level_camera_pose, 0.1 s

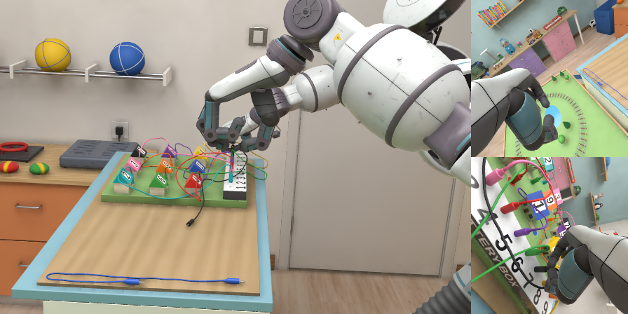R 11 591 2070, -10 81 57, -99 -1 -15, 0, tips 22 47 133, 29 66 134, 9 55 82. L 12 282 986, 0 100 1, 100 0 -9, 7, tips 24 -38 133, 26 -78 135, 8 -54 93. Base. Camera 688, 1 28 96, 100 -5 0
R503648767490581557401499485000t500500500i500500500m500500500 L503571496500600501600500491007t500500500i500500500m500500500 B500500500

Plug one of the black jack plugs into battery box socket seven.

R503648768491581558401500485009t502488502i498515502m500500507 L503570497500600500600500491008
